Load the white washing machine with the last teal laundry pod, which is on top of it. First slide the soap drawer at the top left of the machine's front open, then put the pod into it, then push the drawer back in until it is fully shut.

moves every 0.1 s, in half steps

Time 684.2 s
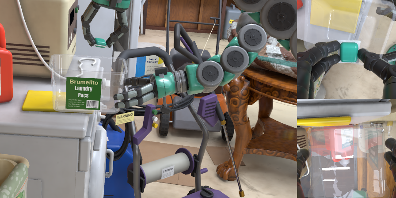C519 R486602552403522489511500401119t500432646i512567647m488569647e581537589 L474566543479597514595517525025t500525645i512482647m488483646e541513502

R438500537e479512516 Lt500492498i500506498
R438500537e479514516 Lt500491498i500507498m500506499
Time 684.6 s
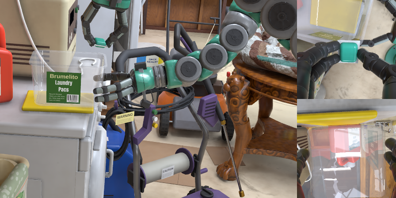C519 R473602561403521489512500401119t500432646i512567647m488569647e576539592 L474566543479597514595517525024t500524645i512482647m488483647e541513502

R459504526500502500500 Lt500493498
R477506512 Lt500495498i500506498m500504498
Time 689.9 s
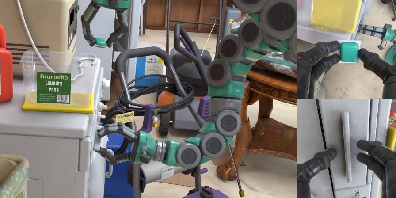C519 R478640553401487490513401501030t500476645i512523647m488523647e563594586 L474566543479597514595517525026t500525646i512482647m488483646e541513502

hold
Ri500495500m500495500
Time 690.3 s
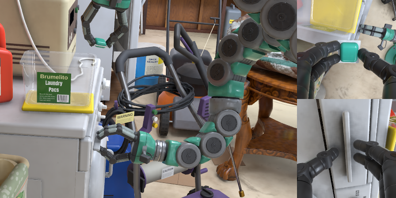C519 R478640553401487491513401501021t500480645i512518647m488518647e563594586 L474566543479597514595517525026t500525646i512482647m488483646e541513502

Ri500495500m500495500
Rt500504500i500495500m500495500
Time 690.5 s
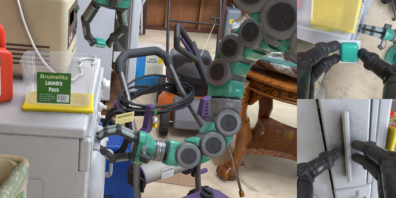C519 R478640553401487491513401501014t500484645i512515647m488515647e563594586 L474566543479597514595517525026t500525646i512482647m488483646e541513502

Rt500504501i500495500m500495500
Ri500495500m500494500
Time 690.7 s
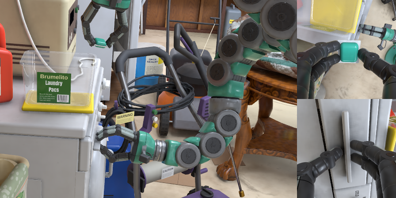C519 R478640553401487491513401501010t500486645i512513647m488513647e563594586 L474566543479597514595517525026t500525646i512482647m488483646e541513502

Rt500504501i500500499m500499500
Rt500504500i500500499
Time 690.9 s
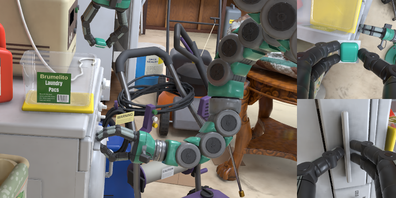C519 R478640553401487491513401501006t500488645i512512647m488512648e563594586 L474566543479597514595517525026t500525646i512482647m488483646e541513502

Rt500505500
Rt500501499i500496499m500495498
Rt500504498i500493498m500491497
Rt500508496i500490497m500488496
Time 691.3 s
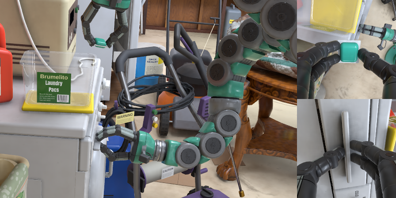C519 R478640553401486491513401501005t500490645i512512646m488511647e563594586 L474566543479597514595517525026t500525646i512482647m488483646e541513502

Rt500509496m500489496
Rt500509496
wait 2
R512498501 L509504504499522503500
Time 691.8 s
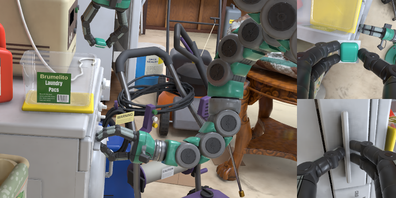C519 R478640553401486491514401501003t500490645i512511646m488510647e563594586 L474566543479597514595517525026t500525646i512482647m488483646e541513502

R530500500 L519508510496544505500
R553500501 L523508513494550506500
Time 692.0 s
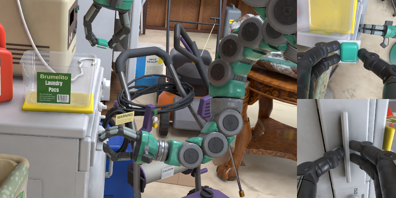C519 R481639554401486491514401501003t500490645i512510646m488510647e564595588 L476567544479597516598519510026t500525646i512482647m488483646e543510501

R573502502e548526556 L523510513492550502500
R586502504e568540568 L522508511492552502500
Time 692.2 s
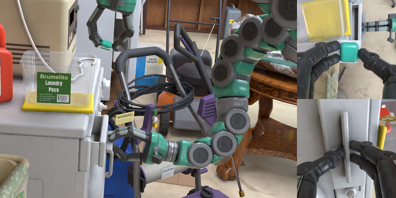C519 R489640554401487491513401501003t500490645i512510646m488510647e569597594 L478568545481597517597520491026t500525646i512482647m488483646e544510501

R588502503e580550571 L523508513490552503500
R588502503e572550564 L523508513490552503500
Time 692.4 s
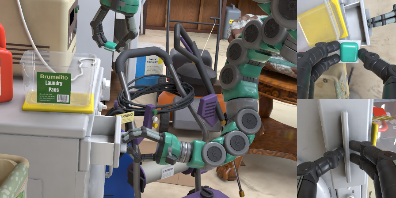C519 R496639554401487491513401501003t500490645i512510646m488510647e577602601 L480569547483597517595521476026t500525646i512482647m488483646e544510501

R582500504e566548556 L523510513490550503500
R564500502e554540542 L523510513490550503500
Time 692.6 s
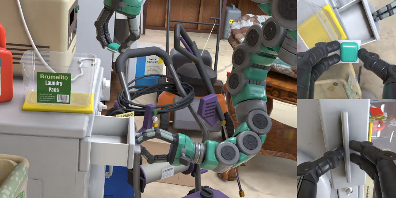C519 R507639555401487492513401501003t500490645i512510646m488510647e585607607 L483570548485598516586521453026t500525646i512482647m488483646e545510502

R544502502e545532530 L523508513490550503500
R523500501 L522508511488550504500
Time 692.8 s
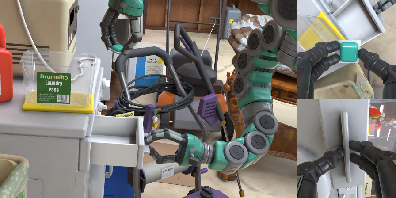C519 R512639555401486491514401501003t500490645i512510646m488510647e590611610 L486571550487598515575520437026t500525646i512482647m488483646e545511502

L521508514488550504500
L521508514488550504500e511500517
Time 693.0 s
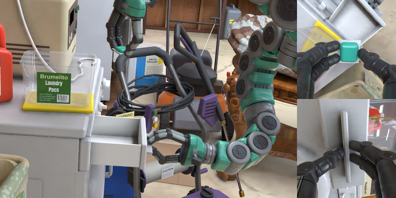C519 R513639555401486491514401501003t500490645i512510646m488510647e591611611 L488572551488598513561518423026t500525646i512482647m488483646e546512504

L521508514488552504500e515496519
L524508515488550504500e515498519
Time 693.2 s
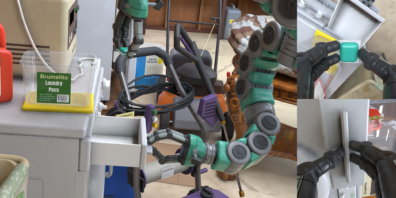C519 R513639555401486491514401501003t500490645i512510646m488510647e591611611 L491573552488599511545515412026t500525646i512482647m488483646e548511506

L520508512488546504500e517498518
L514504509493530504500e513496516
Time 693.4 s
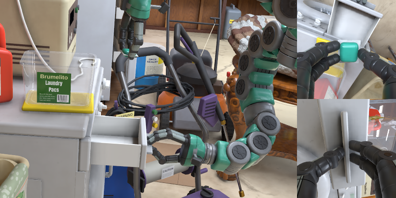C519 R513639555401486491514401501003t500490645i512510646m488510647e591611611 L493574554489599509528512405026t500525646i512482647m488483646e549511508

hold
L499500498
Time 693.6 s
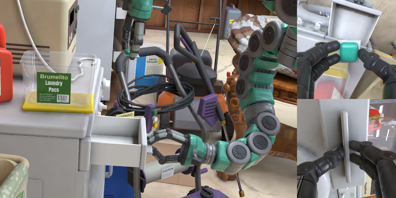C519 R513639555401486491514401501003t500490645i512510646m488510647e591611611 L493574554488599508524511403026t500525646i512482647m488483646e550510509

hold
L500506500
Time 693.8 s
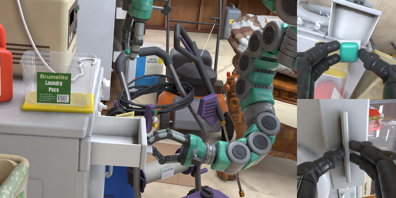C519 R513639555401486491514401501003t500490645i512510646m488510647e591611611 L493574554488599508524511404026t500525646i512482647m488483646e550510509

L500542500498500496500
L500582500495500496500
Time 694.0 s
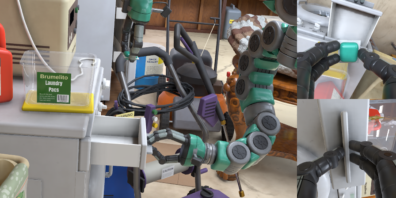C519 R513639555401486491514401501003t500490645i512510646m488510647e591611611 L493578554489599508524510403026t500525646i512482647m488483646e550512509

L500602500494500494500
L500604500496500493500
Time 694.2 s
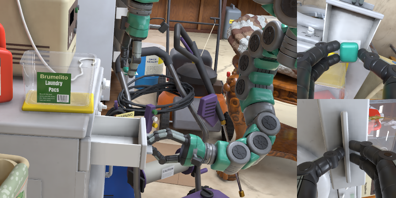C519 R513639555401486491514401501003t500490645i512510646m488510647e591611611 L493586554491599506524508403026t500526646i512482647m488483646e548516511

L500602500497500495500
L500602500495500496500
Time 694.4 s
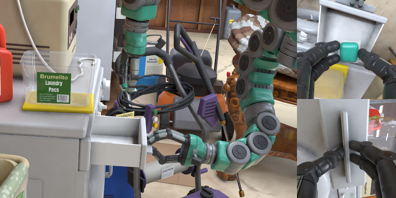C519 R513639555401486491514401501003t500490645i512510646m488510647e591611611 L493600554494600505524506403026t500526646i512482647m488483646e547521512

L500606500495500496500t500495498m500502500
L500604500497500495500
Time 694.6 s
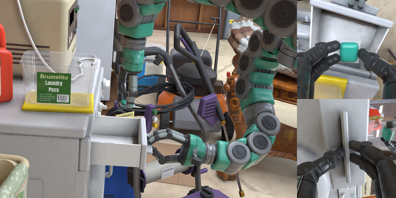C519 R513639555401486491514401501003t500490645i512510646m488510647e591611611 L493612554496600502524503403026t500526646i512482647m488483647e544528514

L498600501497500495500
L500598500495500496500t500493498m500503499
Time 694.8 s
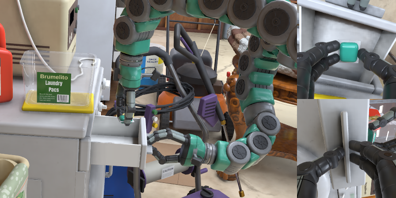C519 R513639555401486491514401501003t500490645i512510646m488510647e591611611 L493622554498600501525502403026t500525645i512482647m488482647e541534515

L503590501m500504498
L501570502500500500500t500492498i500505498m500505498
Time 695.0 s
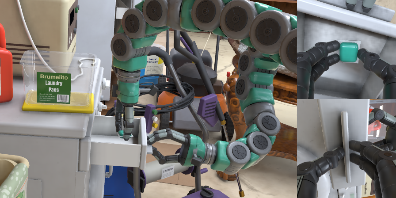C519 R513639555401486491514401501003t500490645i512510646m488510647e591611611 L493633554500600500525500403025t500525645i512482647m488482647e540541517

L498548501t500493498
L501536497500500500500t500495499i500504499m500503499
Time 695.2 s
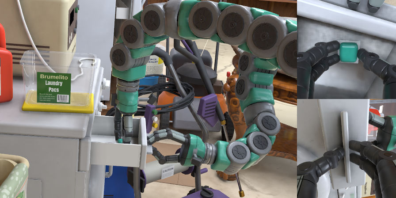C519 R513639555401486491514401501003t500490645i512510646m488510647e591611611 L493638554500600500525500403025t500524645i512482647m488483647e539545517

L502520499t500498500i500501500m500501500
Lt500501500i500499500m500499500
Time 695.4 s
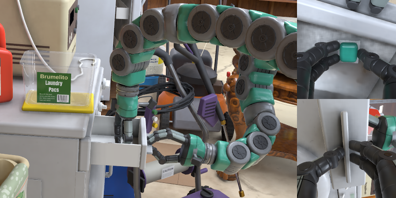C519 R513639555401486491514401501003t500490645i512510646m488510647e591611611 L493641554500600500525500403025t500525645i512482647m488483647e538546517

L500500500t500502500i500499500m500498500
Lt500502500i500498500m500498500
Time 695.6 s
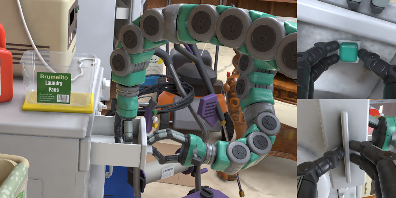C519 R513639555401486491514401501003t500490645i512510646m488510647e591611611 L493641554500600500524500403027t500526645i512481647m488482647e538546517

Lt500502500i500497500m500497500
Lt500506500i500493500m500493500
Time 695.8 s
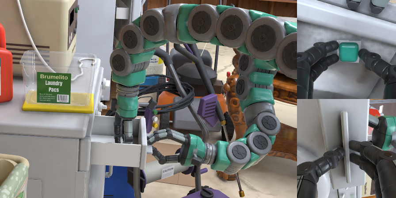C519 R513639555401486491514401501003t500490645i512510646m488510647e591611611 L493641554500600500525500403030t500527645i512480647m488481647e538546517

Lt500508500i500489500m500489500
Lt500506500
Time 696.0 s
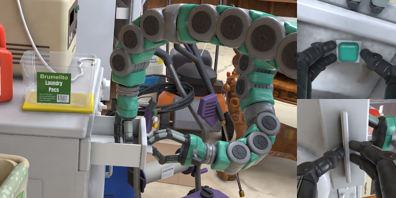C519 R513639555401486491514401501003t500490645i512510646m488510647e591611611 L493641554500600500525500403039t500531645i512475647m488475647e538546517

Lt500502500
Lt500499500
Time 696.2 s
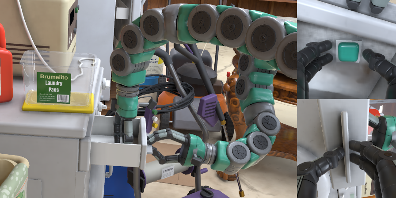C519 R513639555401486491514401501003t500490645i512510646m488510647e591611611 L493641554500600500525500403047t500534645i512470647m488470647e538546517

Lt500498500
hold
hold
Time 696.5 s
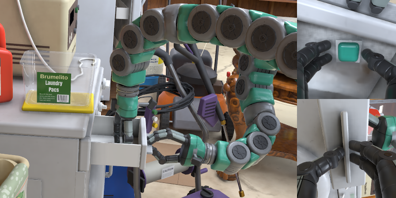C519 R513639555401486491514401501003t500490645i512510646m488510647e591611611 L493641554500600500525500403046t500533645i512469647m488469647e538546517

L500458500t500502500i500497500m500497500
L500416500t500503500
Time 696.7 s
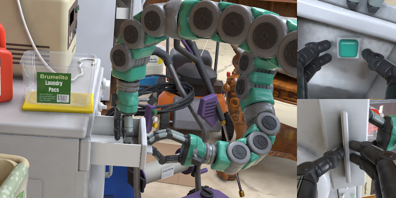C519 R513639555401486491514401501003t500490645i512510646m488510647e591611611 L493635554500600500525500403048t500533645i512468647m488468647e539544517

L501398497
R498500501 L502402495
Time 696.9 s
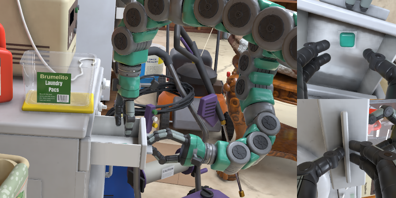C519 R513639555401486491514401501003t500490645i512510646m488510647e591611611 L493624554499600500525500403051t500535645i512466647m488467647e541537516

R484502499 L507410487
R465502498e469478480 L513420477
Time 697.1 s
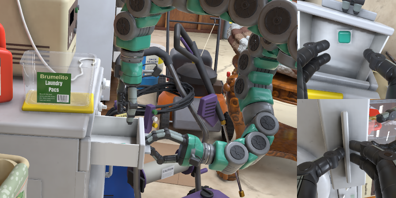C519 R510639555401486491514401501003t500490645i512510646m488510647e590611610 L495615552500600500525500403052t500535645i512466647m488467647e542531514

R443500499e449462464 L518428461
R426502496e438456451 L523434449t500502500i500497500m500497500
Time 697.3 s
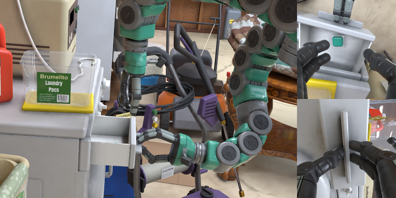C519 R503639555402486490514401501003t500490645i512510646m488510647e584607607 L497607547499600500525500403052t500535645i512466647m488467647e546524512

R417502497e429452443 L527442445t500508500i500492500m500491500
R417500497e434456440 L527442445t500513500i500487500m500486500
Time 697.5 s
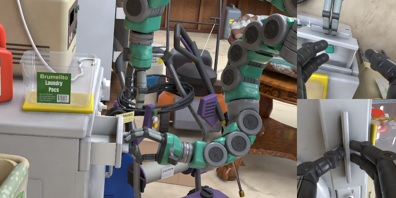C519 R494639554402485490515401501003t500490645i512510647m488510647e577602601 L500602541499600500525501403060t500539645i512462647m488462647e550516508

R421500496e443462440 L528448442t500517500i500483500m500483500
R430500496e445468443 L526448446t500518500i500481500m500482500
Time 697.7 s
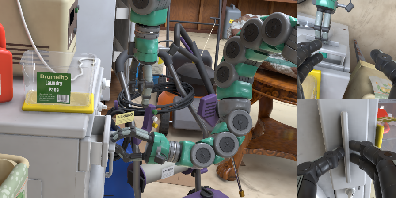C519 R488639554402485490515401501003t500490645i512510646m488510647e570598594 L502597537499600501525501403075t500547646i512455647m488454647e555509505

R444500498t500510496m500492497e457474453 L518470466t500518500i500481499m500481499
R459500499 Lt500519500i500481499m500481499
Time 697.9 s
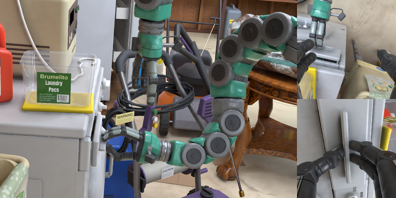C519 R481639554402486490514401501003t500490645i512510646m488510647e565595589 L504593532499600500525501403103t500561646i512440647m488440647e558505502

R470500498 Lt500518499i500483499m500483499
R477498499 L499500498t500511500
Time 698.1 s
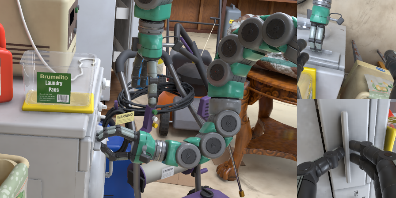C519 R478640553401486490514401501003t500490645i512510646m488510647e563594587 L504593532500600500525500403126t500572645i512429646m488429646e557505502

R488498499
Rt500509496m500490496 Lt500501500
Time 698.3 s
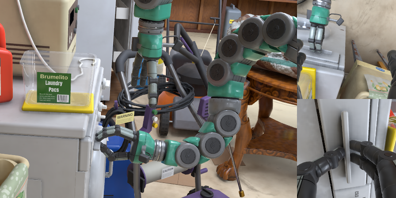C519 R478640553401486491514401501003t500491644i512511646m488510647e563594586 L504593532500600500525500403126t500575646i512426646m488426646e557505502

L498500501
hold
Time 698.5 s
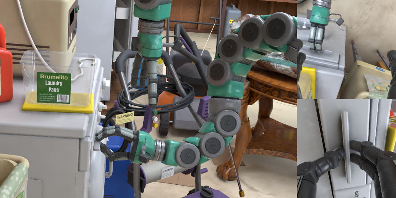C519 R478640553401486491514401501003t500490644i512510646m488510647e563594586 L504593532500600500525500403126t500574646i512426646m488426646e557506502

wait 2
Rt500504498i500496498m500495498
Rt500500501i500499500m500499500
Rt500499500i500501500m500501500
Rt500498500i500502500m500502500
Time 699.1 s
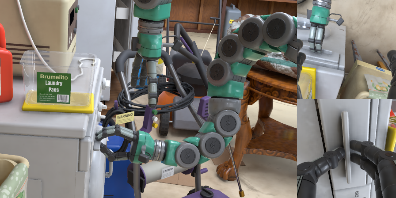C519 R478640553401486491513401501004t500490644i512512647m488512647e563594586 L504593532500600500525500403126t500575645i512426646m488426646e557506502

Rt500497501i500502500m500502500
R493498499t500496501i500503500m500503500
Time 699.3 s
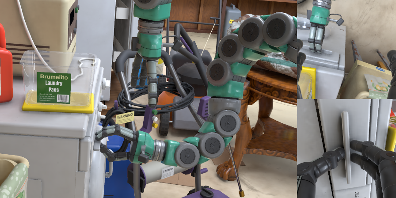C519 R477640553401486491514401501005t500490643i512513647m488512647e563594586 L504593532500600500525500403126t500575645i512426646m488426646e557506502

Rt500488502i500507500m500510500
Rt500485503m500511500
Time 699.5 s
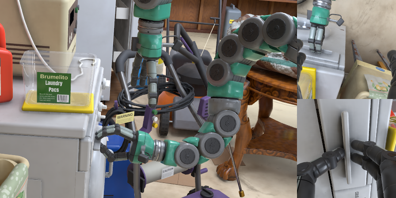C519 R477640553401486491514401501007t500490643i512515647m488514646e563594586 L504593532500600500525500403126t500575645i512426646m488426646e557506502

Rt500483503m500511500
R496500500t500482504m500504500
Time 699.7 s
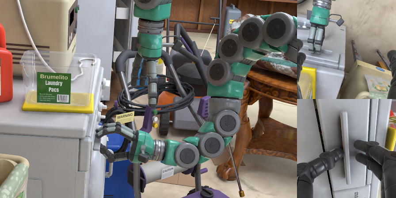C519 R477639553401486491514401501018t500486642i512519646m488522647e563594586 L504593532500600500525500403126t500575645i512426646m488426646e557506502

R507502501t500478504i500505500m500503500
R526502502t500471504i500510500m500507500
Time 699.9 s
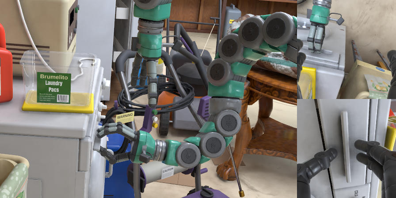C519 R478639554401486491514401501027t500477644i512520646m488523647e563594586 L504593532500600500525500403126t500575645i512426646m488426646e557506502

R556502502t500469500i500515500m500512500
R586502504t500485499i500518500m500516500e556532568
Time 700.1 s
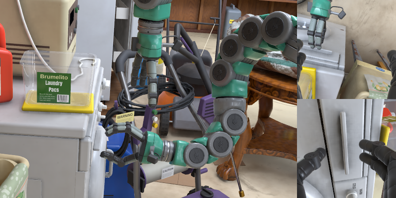C519 R486640554401487491513401501059t500455646i512530647m488530647e566595590 L504593532500600500525500403126t500575645i512426646m488426646e557506502

R599502504t500492499i500519500m500518500e575544578
R590500504t500494500i500519500m500519500e574548572
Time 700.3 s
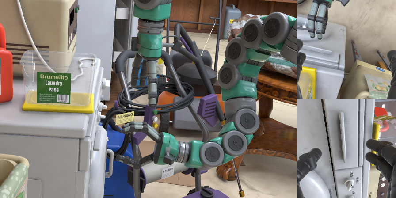C519 R494640554401487492513401501069t500452645i512538647m488538647e574600598 L504593532500600500525500403126t500575645i512426646m488426646e557506502

R566498501t500489501i500519500m500519500e551536550
R531498504t500485501i500519500m500519500
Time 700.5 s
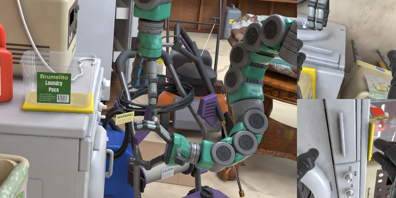C519 R502640554401487492513401501085t500447645i512549647m488550647e580604604 L504593532500600500524500403126t500575645i512426646m488426646e557506502

Rt500482500i500518500m500518500
Rt500483500i500517500m500517500
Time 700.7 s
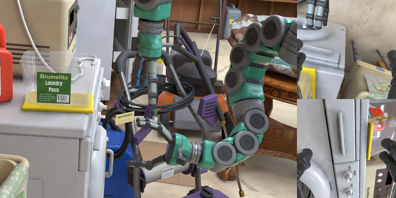C519 R503639555401486491514401501113t500433646i512564647m488564647e580604604 L504593532500600500525500403126t500575645i512426646m488426646e557506502

Rt500489500
Ri500507500m500507500
